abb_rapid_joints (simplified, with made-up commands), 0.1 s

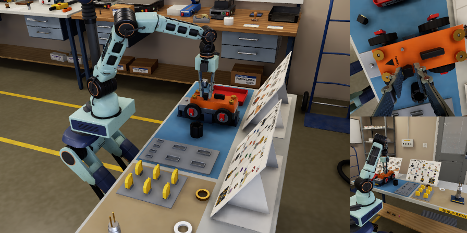R joints 18 27 52 92 -22 71 -52, 489 170 149, 0 0 -100, 100 0 0, 28. Torso joints 245. Base. Camera 883 -1155 848, -33 79 -51, 93 37 -3
MoveAbsJ [17.8,27.0,51.8,92.4,-22.2,71.5,-51.9], v10, fine, tool0;
g_MoveTo 28.0;
Set_torso [244.7];
Set_base [0.0,0.0,0.0];

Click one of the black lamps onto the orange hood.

MoveAbsJ [17.8,27.0,51.8,92.4,-22.1,71.5,-52.0], v10, fine, tool0;
g_MoveTo 36.1;
Set_base [0.1,0.0,0.0];
